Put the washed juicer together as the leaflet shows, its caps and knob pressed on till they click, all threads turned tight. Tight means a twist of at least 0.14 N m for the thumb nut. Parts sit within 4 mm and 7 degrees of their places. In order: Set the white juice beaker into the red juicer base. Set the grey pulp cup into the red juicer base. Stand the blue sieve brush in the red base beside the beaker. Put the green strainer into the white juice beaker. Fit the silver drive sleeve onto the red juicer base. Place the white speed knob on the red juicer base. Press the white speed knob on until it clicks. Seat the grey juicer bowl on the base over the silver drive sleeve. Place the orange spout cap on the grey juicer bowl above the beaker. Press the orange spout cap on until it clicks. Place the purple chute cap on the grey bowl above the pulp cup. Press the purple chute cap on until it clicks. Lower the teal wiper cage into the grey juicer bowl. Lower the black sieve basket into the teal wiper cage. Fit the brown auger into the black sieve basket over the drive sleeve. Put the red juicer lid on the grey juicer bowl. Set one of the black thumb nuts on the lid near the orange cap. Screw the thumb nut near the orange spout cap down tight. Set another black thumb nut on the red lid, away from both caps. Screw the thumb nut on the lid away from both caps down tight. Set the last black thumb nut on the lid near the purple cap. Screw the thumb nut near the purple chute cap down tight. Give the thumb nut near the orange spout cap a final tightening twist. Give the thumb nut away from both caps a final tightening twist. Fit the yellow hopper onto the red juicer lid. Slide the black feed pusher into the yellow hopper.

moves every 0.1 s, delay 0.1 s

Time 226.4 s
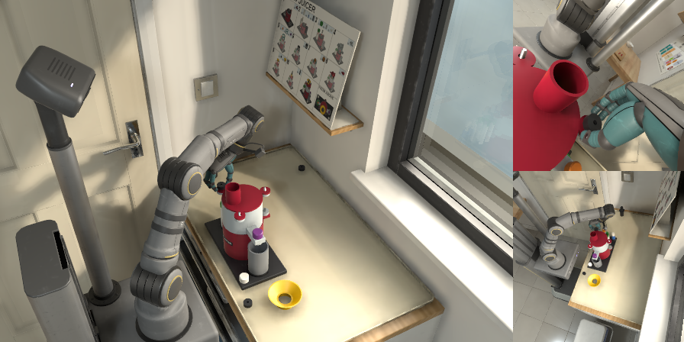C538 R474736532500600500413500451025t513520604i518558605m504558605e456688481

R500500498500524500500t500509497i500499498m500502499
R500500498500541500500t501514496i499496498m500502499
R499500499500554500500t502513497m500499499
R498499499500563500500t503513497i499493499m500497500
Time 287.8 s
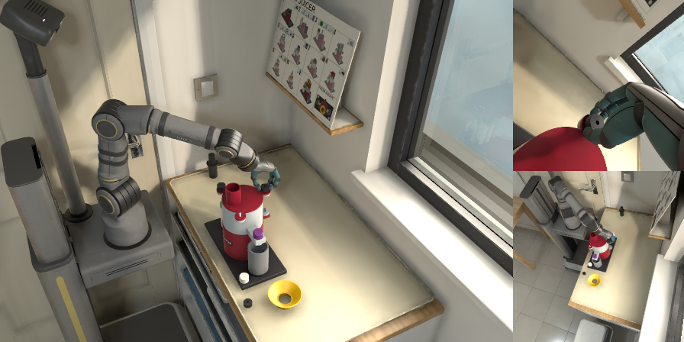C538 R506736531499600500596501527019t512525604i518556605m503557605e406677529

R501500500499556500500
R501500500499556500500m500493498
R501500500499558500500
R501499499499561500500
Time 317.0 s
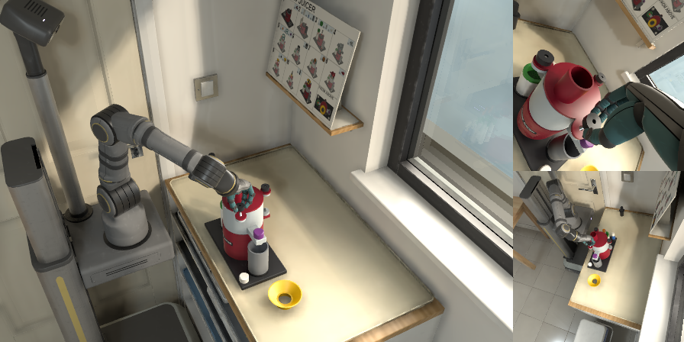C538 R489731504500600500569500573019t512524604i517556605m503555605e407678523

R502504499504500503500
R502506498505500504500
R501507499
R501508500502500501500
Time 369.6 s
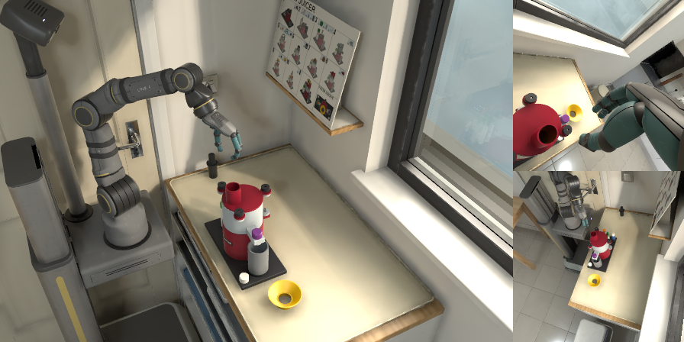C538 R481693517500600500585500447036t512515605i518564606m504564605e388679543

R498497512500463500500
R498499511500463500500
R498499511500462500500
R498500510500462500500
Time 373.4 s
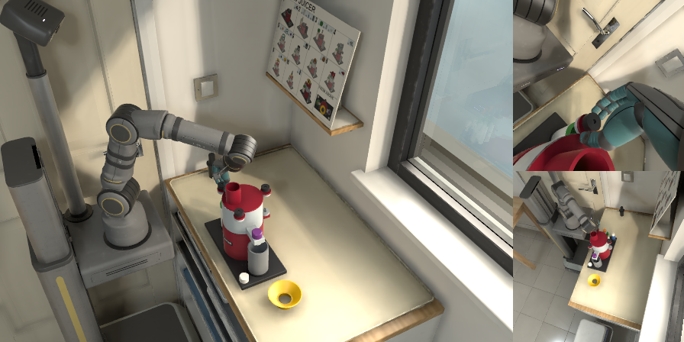C538 R475736533500600500448500585030t513518605i518560606m504561605e416679526

hold
Rt500503500i500495499m500498500
Rt500509500i500493499m500492500
Rt500512500m500488500
Rt500503500i500499500m500499500
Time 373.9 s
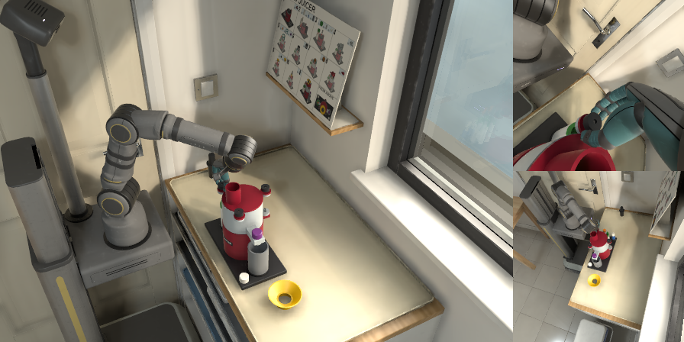C538 R475736533500600500448500585026t513520604i518558605m504559605e416679526

Rt501507497i500494498m500502499
Rt501514495i500489497m500500498
Rt501516494i499488496m500497498
Rt501517494i499486496m500495498
R501499501500502500500i499485496m500495499
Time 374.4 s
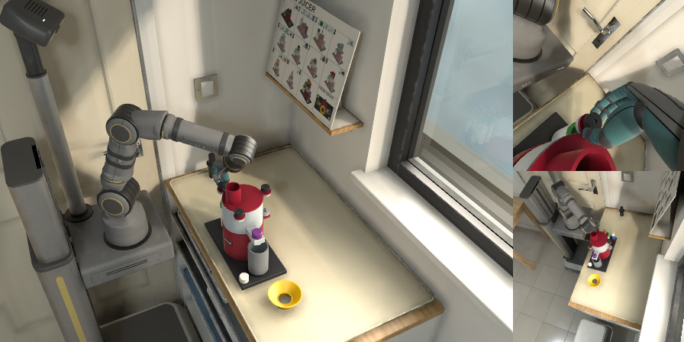C538 R475736533500600500448500585019t513524604i518556605m504556604e416679526

R501499500500511500500t502517495
R500499500500522500500t502518494
R500499500500529499500t502521493i499484494m500495498
R500500500500530500500t504523491i498483493m500494497
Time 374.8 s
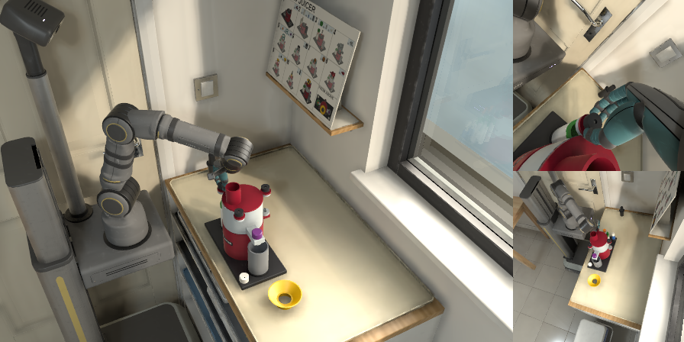C538 R475736533500600500462500593018t511524604i519555605m503555605e414679526

R501500500500521500500t506524491i498482493m500493497
R502499500500511500500t508524491i498483494
Rt510524491
hold
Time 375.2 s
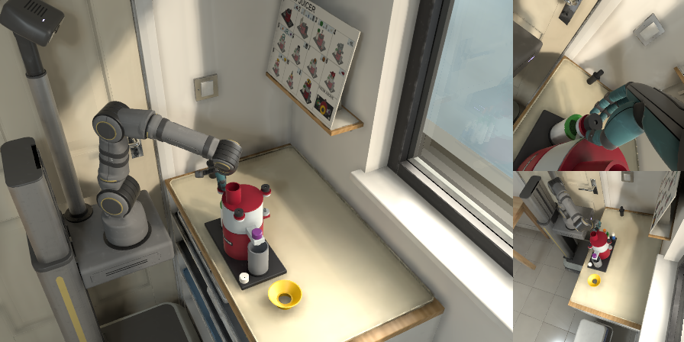C538 R475736533500600500485500599017t508525604i518554605m503555604e408678527

hold
R501500500500511500500t511524491
R501500500500521500500
R500499499500520500500
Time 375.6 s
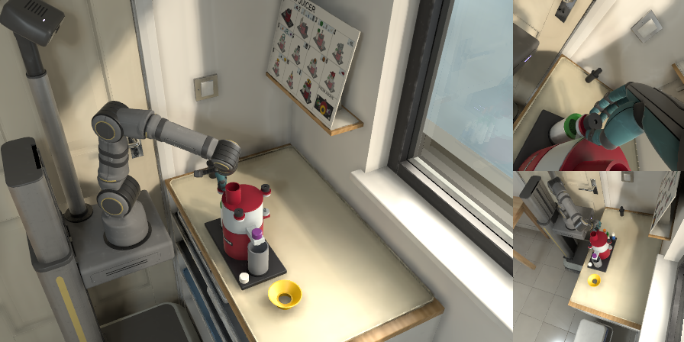C538 R475736533500600500491500600017t508525604i519555605m503554604e407678527

Rt512524490i498482493
hold
Rt515524490
hold
R501500500499502500500
R501500500499512500500
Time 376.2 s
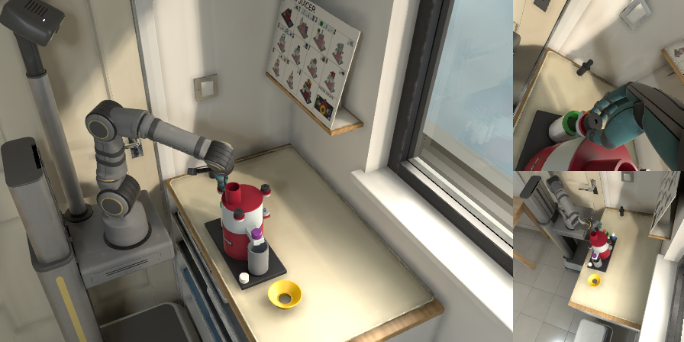C538 R475736533500600500504500600016t507526603i519555605m503554604e403677527

R501499500500521500500t516524490
R500499499500519500500
R500499499500511500500
Rt518524490
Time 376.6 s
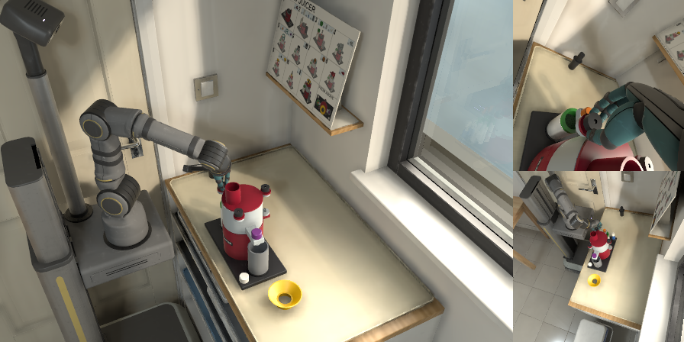C538 R475736533500600500521500598016t507525603i519555605m503554604e399677528

hold
hold
Rt504521491
Rt491514494i500488495m501494498
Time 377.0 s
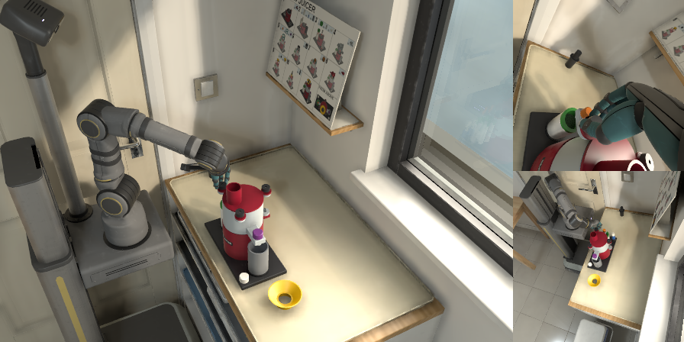C538 R474736533500600500524500597002t525535600i517548603m503552603e397677528

Rt491505499m500496500
R502500498t492503500i500492497m500497500
R502497498t491493503i499501500m500504501
R502494498t491478507i500513503m500512502
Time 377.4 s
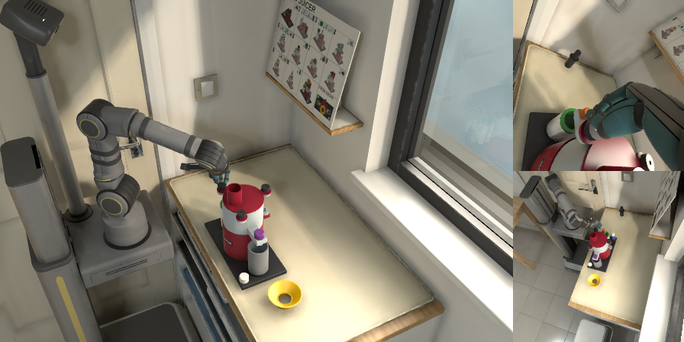C538 R474736533500600500525500597000t524544598i518545602m503548603e397677528

R502491498t490471507i500518503m500515502
R503491498t489469507
R503492497t487468504i500509501
R504494496t485469502
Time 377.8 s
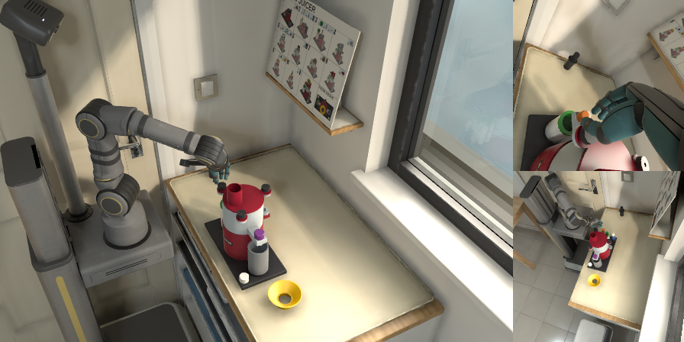C538 R474733534500600500525500597022t521527603i518561605m503562605e397677529

R502496499t492488500e502500504
R501496500t500503500
Rt503509500
Rt503508500
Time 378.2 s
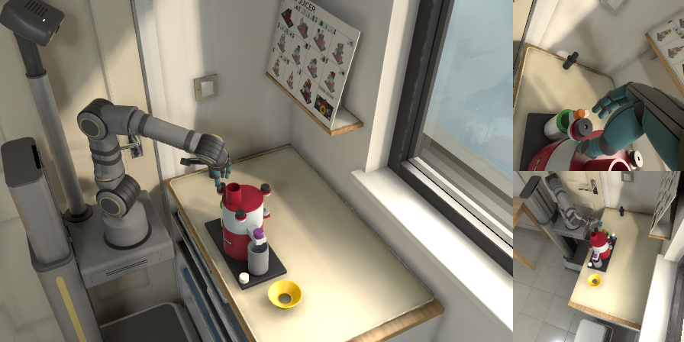C538 R475731533500600500525500597042t510509604i518563606m503563605e397677529

hold
hold
hold
R509486502500505500500
R519473504500511500500
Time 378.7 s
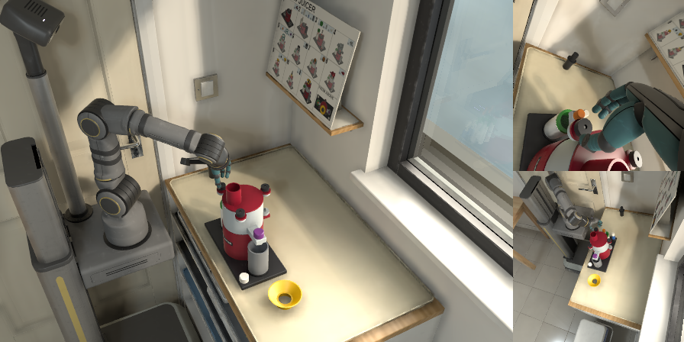C538 R475731533500600500525500597036t512514604i518563606m503563605e397677529

R536471505500522500500
R550481504500530500500
R558498499500535500500
R559513493500536499500
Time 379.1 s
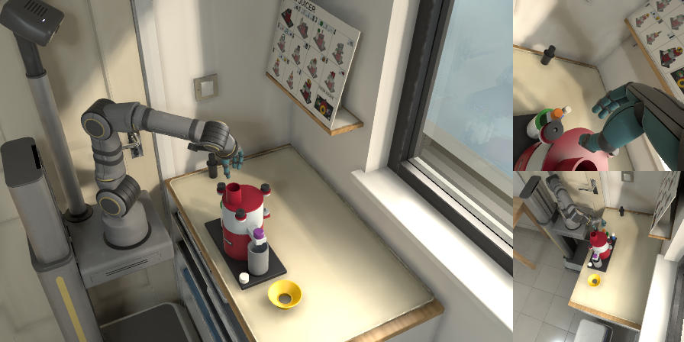C538 R485723534499600500546501589036t512515604i518563606m503563605e401677529

R551523491500531499500
R540525491500525499500
R525518494500516499500
hold
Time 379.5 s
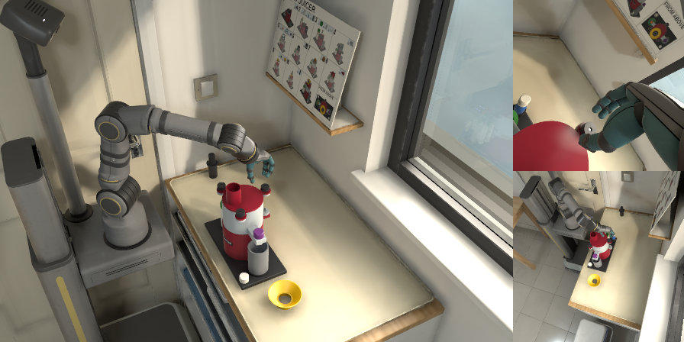C538 R504729532499600500576501565036t512515604i518563606m503563605e410678527

hold
hold
hold
R501505499i500498499
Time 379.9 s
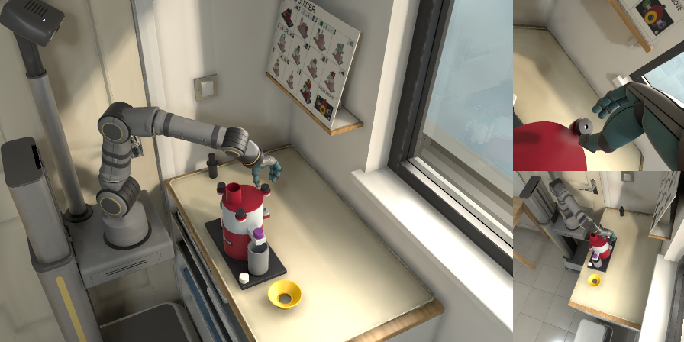C538 R506731531500600500580500559036t512515604i518563606m503563605e411678527

R501510498t501508499i500494499m500498500
R501513498t500502500i500498500
R500512498t501506500i500496500m500498500
R500509499t501514497i500491498m500494499
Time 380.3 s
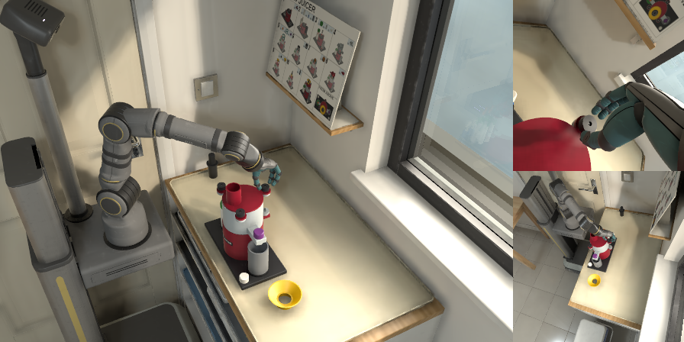C538 R507734531500600500580500559029t513518604i517560605m503562605e411678526

R500506500t500499500i500502500m500499500
R501503500
R501502500t499493501i500505501
Rt500496501
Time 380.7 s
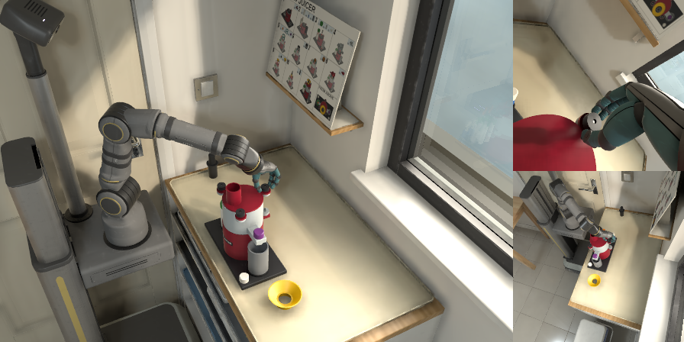C538 R507736531500600500580500559028t513519604i518560605m503560605e411678526

Rt500499500i500501500
Ri500499500
Rt500504500i500496500m500498500
Rt500509500i500491500m500492500
Rt500511500i500488500m500489500
Rt500503499i500497499m500499500
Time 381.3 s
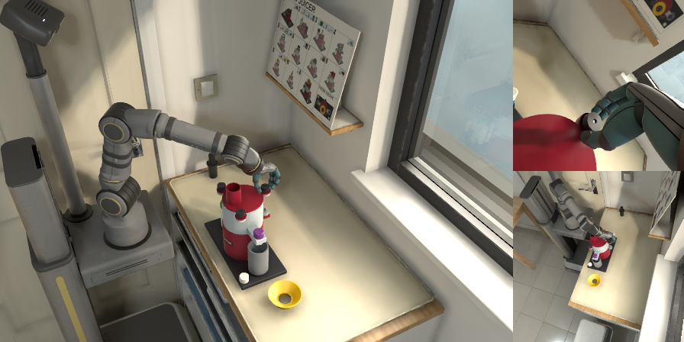C538 R507736531500600500580500559028t513519604i518560606m503560605e411678526

Rt501509497i500493497m500500499
Rt502518494i499489495m500499498
Rt502517494m500497498
Rt502518494i499487496m500495498
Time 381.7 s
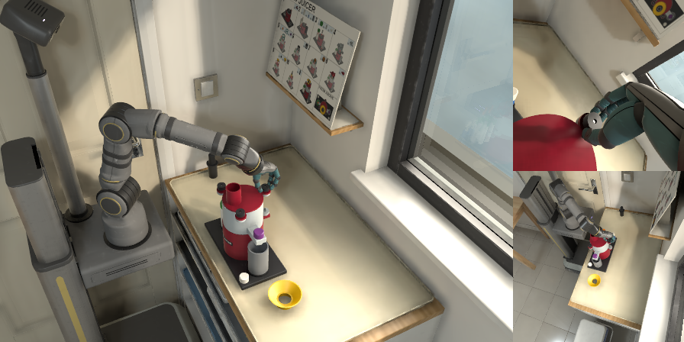C538 R507737531500600500580500559019t513524604i518556605m503555604e411678526

R501499500500502500500i499486496
R501499500500511500500
R500499501500523500500t501517495m501496499
R500499501500531500500
R500499501500531500500t504518494
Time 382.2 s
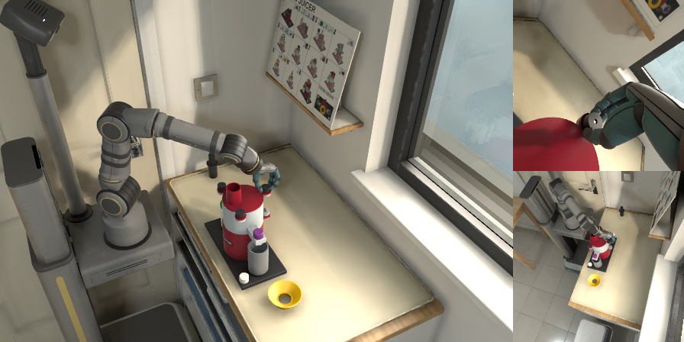C538 R507737530500600500585500553018t512524604i517556605m503554604e409678527

R500500500500522500500t507521493i500485495m500494498
Rt508524491i500484494m500493497
Rt510525490i499484494m500492497
Ri498484494
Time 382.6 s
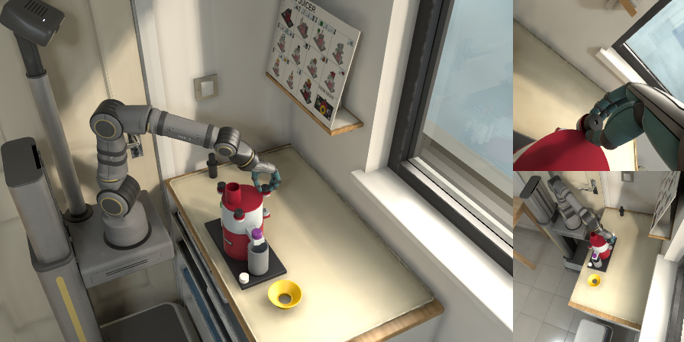C538 R506737531500600500598500522018t508524604i519554605m504555605e405677529

hold
R500499500500502500500
R500499500500511500500t511525490
R501499500500520500500
R501499501500518500500t512525490
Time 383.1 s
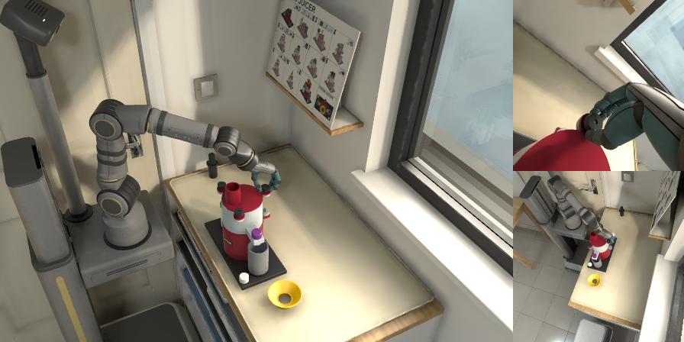C538 R506737530500600500598500518017t508525603i518554605m504555605e404677529

R501499500500511499500
Rt515524490
hold
hold
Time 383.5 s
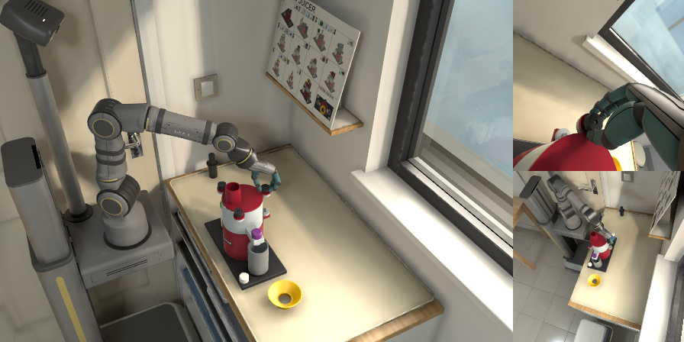C538 R507737531501600500600499502017t507525603i519554605m504555604e403677530

Rt513519494i498487496m500494498
Rt504507499i499496499m500498499
Rt500499500i500501500m500501500
Rt500499500i500501500m500502500
Rt501498500i500502500m500502500
Rt501498500i500502500m500502500
Rt502494500i500506500m500505500
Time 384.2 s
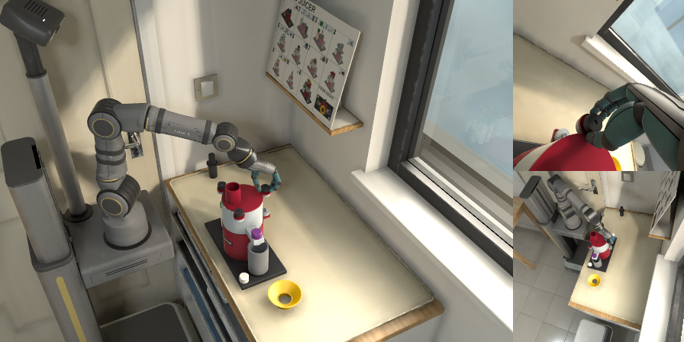C538 R507736531501600500600499502021t506522604i519556605m503557605e403677530

Rt505491500i500508500m500507500
Rt505493501i499506500
Rt505497501
hold
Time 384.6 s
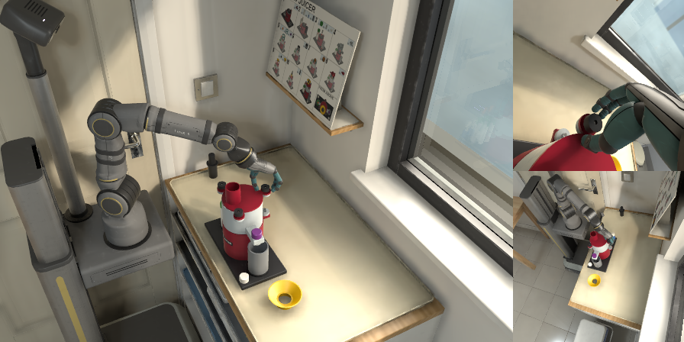C538 R507736531501600500600499502036t510515604i518564605m503563605e403677530

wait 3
R501499500
R500491500500500501500
R500484500
R500485500
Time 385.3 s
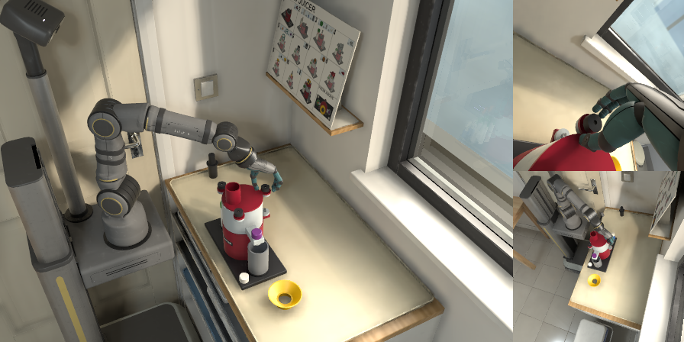C538 R507736531501600500600499502036t512515605i518564605m503564605e403677530

hold
hold
hold
R510496485500499500500t501498500i500502500m500502501
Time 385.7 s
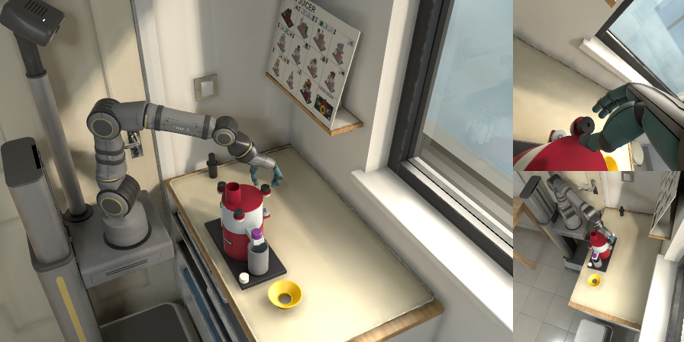C538 R506732531500600500600500502036t512515605i518564605m503564605e402677530

R518493469t501492500i500508500m500508501
R522497452500498500500t500486500i500513500m500513500
R519505445500498500500t500483500i500517500m500517500
R512516441500497500500t500481499i500517499m500518500
